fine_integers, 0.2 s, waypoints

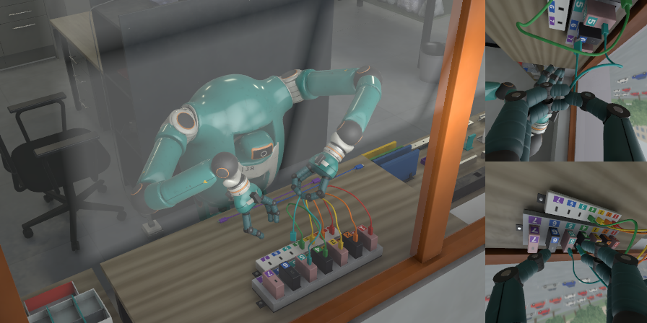R 519 -218 196, 26 37 -89, -35 90 27, 46, tips 0 -32 145, 12 31 146, -12 31 147. L 533 -114 261, 7 -81 -59, 99 12 -4, 0, tips 0 7 130, 12 -4 131, -12 -3 130. Base. Camera 1536 -898 1233, -71 43 -55, 54 84 -4
51944,-21839,19573,-4442,27342,4770,4601,0,-3219,14525,1152,3100,14634,-1151,3085,14660,53329,-11430,26096,15337,17579,-8225,0,0,673,12951,1152,-370,13058,-1152,-299,13030,0,0,0

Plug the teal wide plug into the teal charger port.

51316,-22781,20066,-6101,27147,4628,4619,0,-3162,14544,1151,3111,14628,-1151,3129,14654,52551,-12175,26022,13570,19103,-9452,26,0,-522,12042,1152,618,12445,-1152,641,12423,3,0,0
